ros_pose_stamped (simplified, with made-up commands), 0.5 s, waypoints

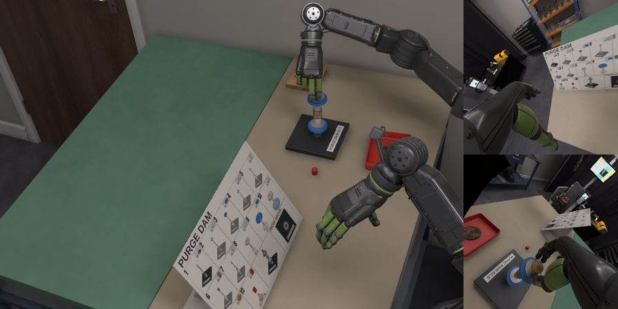R 399 -559 199, 1 1 -100, 35 93 2, 30, tips 15 24 125, 24 69 126, 6 70 125, -10 40 66, -21 40 59. L 527 75 363, 0 0 -100, -100 0 0, 96, tips 15 12 123, 21 -106 124, 4 -106 125, -13 -107 122, -28 -104 102. Base. Camera 838 887 1459, -8 -71 -70, -97 21 -10
right_pose: {position: {x: 0.3988, y: -0.5593, z: 0.1989}, orientation: {x: 0.180, y: 0.984, z: 0.008, w: 0.005}}
right_gripper: {position: 0.0304}
right_thumb: {thumb_x: 0.0151, thumb_y: 0.0241, thumb_z: 0.1245}
right_index: {index_x: 0.0240, index_y: 0.0694, index_z: 0.1255}
right_middle: {middle_x: 0.0064, middle_y: 0.0695, middle_z: 0.1254}
right_ring: {ring_x: -0.0099, ring_y: 0.0403, ring_z: 0.0659}
right_little: {little_x: -0.0215, little_y: 0.0395, little_z: 0.0595}
left_pose: {position: {x: 0.5268, y: 0.0755, z: 0.3635}, orientation: {x: 0.707, y: -0.707, z: -0.002, w: 0.000}}
left_gripper: {position: 0.0960}
left_thumb: {thumb_x: 0.0150, thumb_y: 0.0120, thumb_z: 0.1231}
left_index: {index_x: 0.0211, index_y: -0.1056, index_z: 0.1242}
left_middle: {middle_x: 0.0039, middle_y: -0.1062, middle_z: 0.1253}
left_ring: {ring_x: -0.0126, ring_y: -0.1069, ring_z: 0.1215}
left_little: {little_x: -0.0282, little_y: -0.1044, little_z: 0.1022}
base: {forward: 0.0000, left: 0.0000, turn_left: 0.000}

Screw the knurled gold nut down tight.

right_pose: {position: {x: 0.3972, y: -0.5605, z: 0.1988}, orientation: {x: 0.181, y: 0.983, z: 0.005, w: 0.003}}
right_gripper: {position: 0.0311}
right_thumb: {thumb_x: 0.0149, thumb_y: 0.0243, thumb_z: 0.1245}
right_ring: {ring_x: -0.0099, ring_y: 0.0403, ring_z: 0.0655}
right_little: {little_x: -0.0213, little_y: 0.0396, little_z: 0.0596}
left_pose: {position: {x: 0.5250, y: 0.0746, z: 0.3644}, orientation: {x: 0.707, y: -0.707, z: -0.001, w: 0.000}}
base: {forward: -0.0001, left: -0.0001, turn_left: -0.001}
